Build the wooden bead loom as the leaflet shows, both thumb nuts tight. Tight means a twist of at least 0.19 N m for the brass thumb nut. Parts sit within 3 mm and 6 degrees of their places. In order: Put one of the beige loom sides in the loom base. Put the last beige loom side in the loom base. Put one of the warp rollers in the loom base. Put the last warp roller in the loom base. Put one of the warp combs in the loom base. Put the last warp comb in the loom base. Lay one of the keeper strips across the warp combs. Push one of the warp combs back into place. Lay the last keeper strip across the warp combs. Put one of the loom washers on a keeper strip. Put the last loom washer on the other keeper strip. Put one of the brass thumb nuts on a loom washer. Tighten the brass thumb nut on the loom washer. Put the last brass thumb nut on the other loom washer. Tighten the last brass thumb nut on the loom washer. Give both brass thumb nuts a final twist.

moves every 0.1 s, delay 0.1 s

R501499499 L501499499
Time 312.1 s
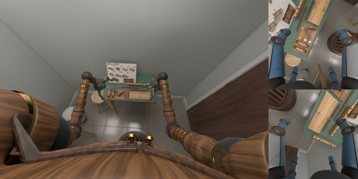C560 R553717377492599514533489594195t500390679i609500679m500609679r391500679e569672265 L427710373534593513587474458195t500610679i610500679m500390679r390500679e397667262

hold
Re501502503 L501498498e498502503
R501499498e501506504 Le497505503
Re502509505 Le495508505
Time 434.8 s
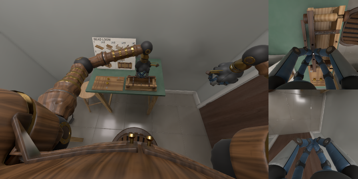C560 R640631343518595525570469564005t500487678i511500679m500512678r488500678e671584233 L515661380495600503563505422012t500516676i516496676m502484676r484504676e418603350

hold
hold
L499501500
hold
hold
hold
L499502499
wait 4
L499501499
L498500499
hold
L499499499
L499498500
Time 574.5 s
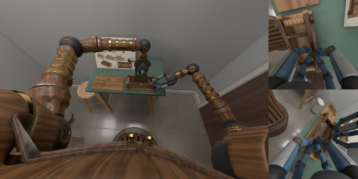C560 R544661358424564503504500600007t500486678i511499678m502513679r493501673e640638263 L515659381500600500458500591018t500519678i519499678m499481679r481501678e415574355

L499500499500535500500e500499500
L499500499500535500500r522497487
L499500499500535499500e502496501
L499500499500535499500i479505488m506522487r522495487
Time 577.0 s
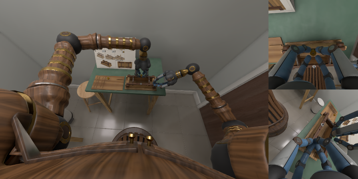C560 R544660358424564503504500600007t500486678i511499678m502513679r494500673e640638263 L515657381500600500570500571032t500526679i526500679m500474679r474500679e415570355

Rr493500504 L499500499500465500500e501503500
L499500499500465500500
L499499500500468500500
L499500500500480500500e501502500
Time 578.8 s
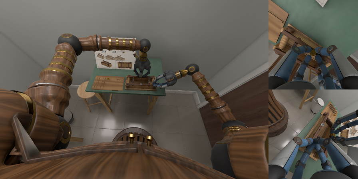C560 R544661358424564503504500600007t500486678i511499678m502513679r494500673e640639263 L515659381500600500519500598022t500521679i521500680m500479679r479500679e415572355

Lt500497500i498500499m500503500r503500500
Lt500496497i491500495m500507496r507500496
Lt500491494i485500491m500514491r514500491
Lt500490493i483500490m500515490r515500490
Rr492500504 L499500499500504500500t500493496i487500493m500511494r511500494
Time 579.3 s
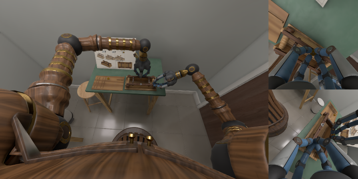C560 R544661358424564503504500600007t500486678i511499678m502513679r494500673e640639263 L515658381500600500519500598015t500518677i518500678m500483677r483500677e415572355

L499502500500511500500t500501500i496500498m500502499r502500499
L499502500500516500500t500502501i496500498m500503499r503499498
L499502500500518500500t500501501i494500497m501504498r505499498
L499502500500519500500t500499500i493501496m502505497r506498497e500500500
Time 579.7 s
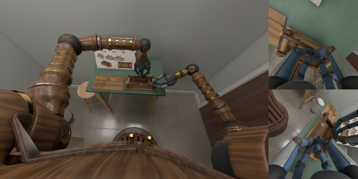C560 R544661358424564503504500600007t500486678i511499678m502513679r494501672e640639263 L515658381500600500536500593009t500514675i515499677m498485676r485502676e415572355

L499503500500519500500i492502496m502506497r507498497
L499503500500519500500t500498499i491503495m503508496r508497496
L499503500500519499500t500498499i490503494m503509495r509497495e500501500
L499503500500516499500t500497499i488504494m504510495r510496495
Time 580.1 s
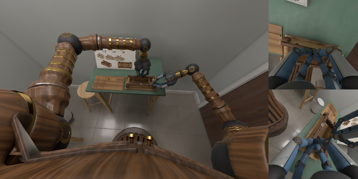C560 R544661358424564504504500600007t500486678i511499678m502513679r494501672e640639263 L515658381500600500561501579008t500513675i515496677m496485676r485504676e415571356

L499503500500511500500t500496498i487505493m504511494r511496494
L499503500500507500500i486505492m505512493r512496493
L499503500501506500500t500495497i485505491m505513492r514496492
L499503500501507500500t500494496i484506490m505514491r515496491
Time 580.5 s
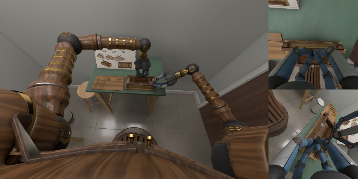C560 R544661358424564503504500600007t500486678i511499678m502513679r494501672e640638263 L515658381500600500572500569008t500513675i515494677m494485676r485504676e415571356

L499503500500507500500t500493496i483506490m506515491
L499503500500507500500i482506489m506516490r517495490
L499503500500507500500t500492495i481506488m506517489r518495489
L499500500500498500500
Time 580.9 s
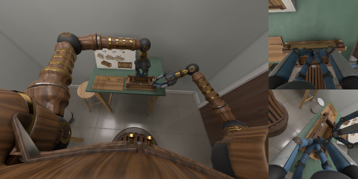C560 R544661358424564503504500600007t500486678i511499678m502513679r494501672e640638263 L515658381500600500579500562008t500513675i515493677m493486676r485505676e415571356

hold
hold
hold
hold
Lt500493496i482504489m504515490r516496490
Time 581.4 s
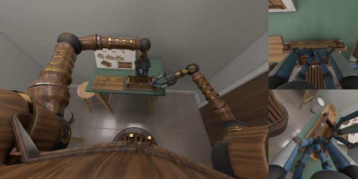C560 R544661358424564503504500600007t500486678i511499678m502513679r494500672e640638263 L515658381500600500577501564008t500513675i515493677m494486676r485505676e415571355

Lt500499499i491504494m504507495r507496495
Lt500508503i504504500m504495501r495496501
Lt500512504i510504502m504489503r489496503
Lt500514505i512504503m504488504r488496504
Lt500507502i508504503m503492503
Lt500502500i503503501m502497501r497499501
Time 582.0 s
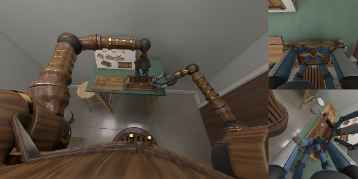C560 R544661358424564503504500600007t500486678i511499678m502513679r494500672e640638263 L515658381500600500577500564032t500527679i526499679m499475679r474500679e415571355

hold
L499499499t500499500
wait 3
Rt500503499 L499490499t500501500i501500500m500499500
L498482500500499500500
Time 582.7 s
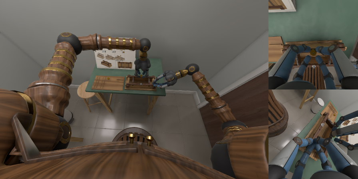C560 R544661358424564503504500600007t500486678i511499678m502513679r494500672e640638263 L515657381500600500577501564032t500526679i526500679m500474679r474500679e415570355

L494481500500493500500
L488485500501485499500e490491498
L481488501503479498500e479492495
L477491501504475497500e474496493
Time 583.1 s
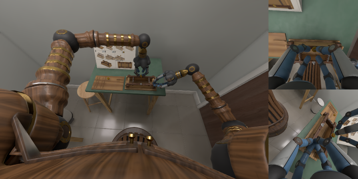C560 R544660358424564504505500600007t500487679i511499678m502513679r494501672e640638263 L511649381500600501566499575034t500527679i527500679m500473679r474500679e409565354

L477493500505474496500e471498491
L477495500505473495500e472500491
Rr493500504 L478497500506473494500
L480498500506473494500
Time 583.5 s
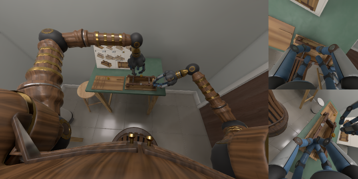C560 R544660358424564503504500600007t500487679i511499678m502513679r493501672e640638263 L502647382505599510530488595034t500527679i527500679m500473679r474500679e396565349

L481498500505473494500
L481498500504473493500
L482499500503473493500e480509489
L482499500503473493500e481507489
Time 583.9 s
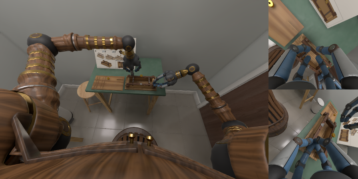C560 R544660358424564503504500600007t500487679i511499678m502513679r494501672e640638263 L493646382509597521487480597034t500527679i527500679m500473679r474500679e385569344

R499503499 L483499500502473493500
L483500500501473493500
L483500501501473493500
L483499501500473492500
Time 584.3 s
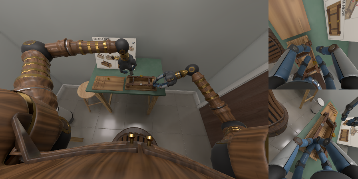C560 R544662358424564503504500600007t500487679i511499678m502513679r494501672e640639263 L486647383509596527446482582034t500527679i527500679m500473679r474500679e378575338

L484499500499473492500e488513490
R498502499 L484500500499473493500e489512491
L484500501499473493500e491514491
L485500501498473492500e493516491
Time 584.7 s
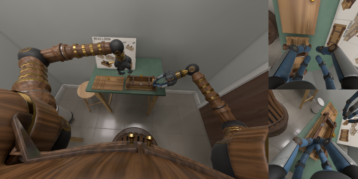C560 R544661358424564504505500600007t500487679i511499678m502513679r494501672e640638263 L479646384509595530416491553034t500527679i527500679m500473679r474500679e372581333

L485501500498473492500e493515491
R499501499 L485501500498473493500e493516491
L484501501498473493500
R499502499 L485501501499473493500
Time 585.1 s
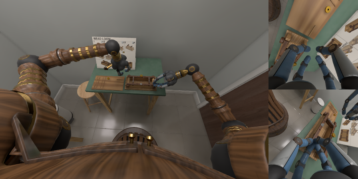C560 R544661358424565503504500600007t500487679i511499678m502513679r493501672e640638263 L472647384507595531401503513034t500527679i527500679m500473679r474500679e368588329

L485501500499473493500
L485501500498473492500
L484501501498473492500e495515490
L484501501498473493500
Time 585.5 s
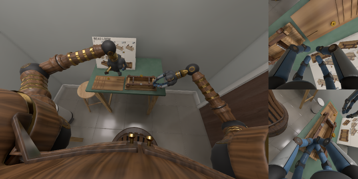C560 R544661358424564503504500600007t500487679i511499678m502513679r493501672e640639263 L465647385506595531405515471034t500527679i527500679m500473679r474500679e365596323

L485502500498473493500
Rt500503498 L485502501498473493500
L485502501497473493500
L485502501497473493500e501514493
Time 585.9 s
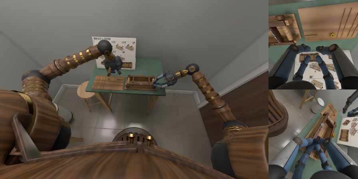C560 R544661358424564503504500600007t500487678i511499678m502513679r493501672e640638263 L458648386504595530428523435034t500527679i527500679m500473679r474500679e364604319

L484503501496473494500e500513493
L484503501496473494500e502514494
L485504501495473495500e498503497
L484504501494473495500e495492499
